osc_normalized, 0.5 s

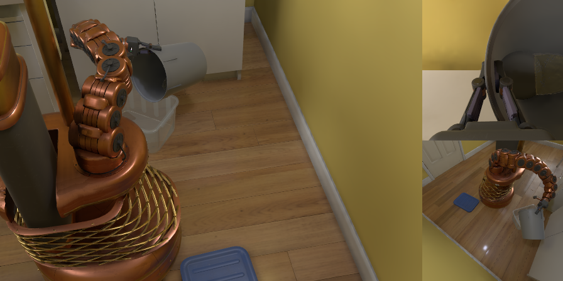R 291 601 456, 97 -10 -24, -25 -19 -95, 5. Camera 222 -1070 1674, 12 67 -73, 98 -18 -1

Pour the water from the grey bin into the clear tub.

[-0.089, -0.040, -0.025, 0.085, -0.106, 0.027, 1.00]
